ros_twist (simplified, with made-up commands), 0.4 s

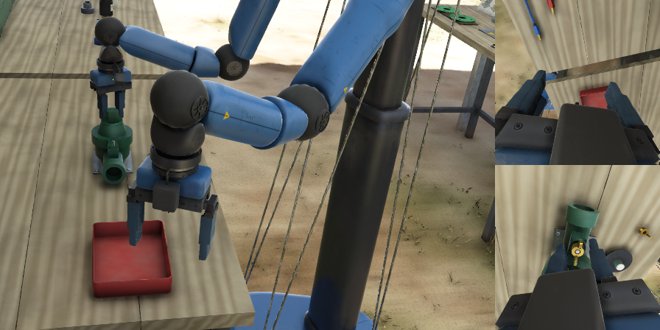R 486 -333 107, 0 0 -100, -99 -16 0, 36. L 628 458 269, 3 1 -100, 78 -62 1, 94. Camera 910 1146 810, -44 -76 -48, -89 45 9

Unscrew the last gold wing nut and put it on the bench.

right_twist: {linear: {x: 0.001, y: 0.001, z: 0.001}, angular: {x: 0.00, y: 0.00, z: 0.00}}
right_gripper: {position: 0.000}
left_twist: {linear: {x: 0.000, y: 0.000, z: 0.000}, angular: {x: 0.00, y: 0.00, z: 0.00}}
left_gripper: {position: 0.094}
